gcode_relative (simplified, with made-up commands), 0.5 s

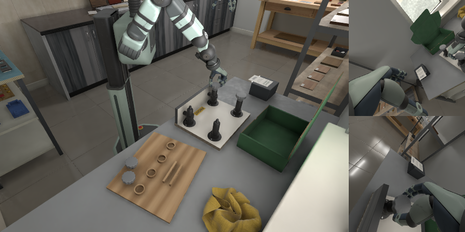R 481 -212 133, -11 -4 -99, 91 41 -12, 42, tips 12 11 104, 21 65 105, 5 66 105, -8 35 48. L 491 43 422, 0 1 -100, -91 41 1, 81, tips 13 10 103, 18 -89 104, 3 -89 105, -11 -90 102. Base. Camera 357 -1107 669, -7 76 -65, 100 9 0

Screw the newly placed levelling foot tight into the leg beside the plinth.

T1 G91 G1 X-0.4 Y-1.8 Z-1.3 A-0.3 B0.4 C-59.8 S26.5
T1 M100 (thumb) 0.5 4.9 -3.0
T1 M100 (index) -0.5 -1.5 -0.9
T1 M100 (middle) 0.2 -1.6 -0.6
T1 M100 (ring) 0.0 1.0 -0.6
T2 G91 G1 X0.0 Y0.8 Z0.0
